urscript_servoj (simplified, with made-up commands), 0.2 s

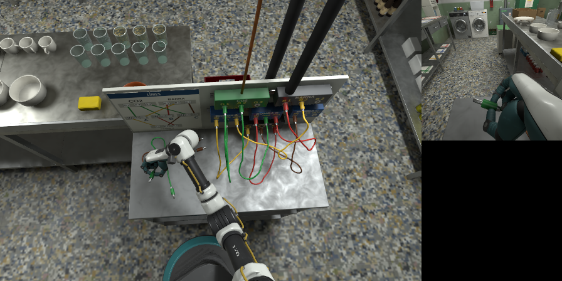R joints 33 9 81 60 -95 -13, 524 -109 988, -37 51 -78, 78 63 5, 3, tips 17 34 105, 19 59 108, 6 45 62, -10 43 55, -22 43 50. Torso joints 444. Base. Camera 191 -169 2003, 30 -20 -93, -56 -83 -1
servoj([0.5707, 0.1491, 1.4124, 1.0518, -1.6652, -0.2336])
rq_move(247)
set_thumb([0.017, 0.034, 0.105])
set_index([0.019, 0.059, 0.108])
set_middle([0.006, 0.045, 0.062])
set_ring([-0.010, 0.043, 0.055])
set_little([-0.022, 0.043, 0.050])
set_torso([0.444])
set_base([0.000, 0.000, 0.0000])

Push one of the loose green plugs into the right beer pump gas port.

servoj([0.5759, 0.2481, 1.5496, 1.2152, -1.6142, 0.0619])
rq_move(255)
set_thumb([0.020, 0.048, 0.098])
set_index([0.022, 0.043, 0.097])
set_ring([-0.010, 0.044, 0.056])
set_little([-0.021, 0.042, 0.051])
set_base([0.000, 0.000, 0.0002])
